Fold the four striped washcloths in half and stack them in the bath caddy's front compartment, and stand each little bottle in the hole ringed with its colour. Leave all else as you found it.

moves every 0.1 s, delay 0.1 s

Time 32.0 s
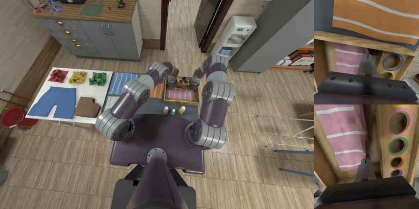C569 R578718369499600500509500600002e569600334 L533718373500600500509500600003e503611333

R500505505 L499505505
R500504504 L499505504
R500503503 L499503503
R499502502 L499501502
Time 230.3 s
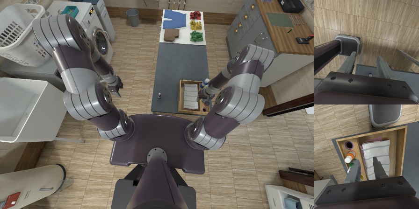C569 R587694332500600500401500510037e579571313 L437671338500600500510500600061e445550311

R465500507
R461500509
R456500510
R452500511
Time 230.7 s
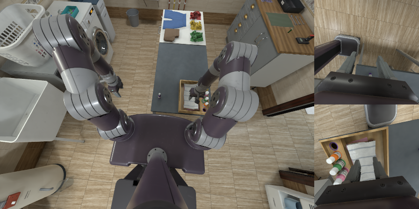C569 R571695336500600500401500510037e568571317 L437671338500600500510500600061e445550311

R451501512500500500500
R449501512
R449501512
R450501512
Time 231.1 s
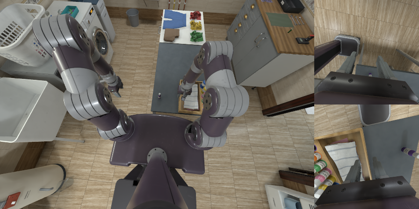C569 R549695342501600500401501510037e551572320 L437671338500600500510500600061e445550311

R452502511
R454501512
R458501510
R462502509
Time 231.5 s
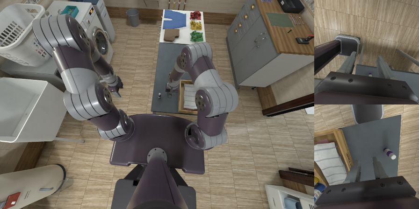C569 R528696347501600500401501510037e536575321 L437671338500600500510500600061e445550311

R469502508
R475502506
R481503504
R485504504
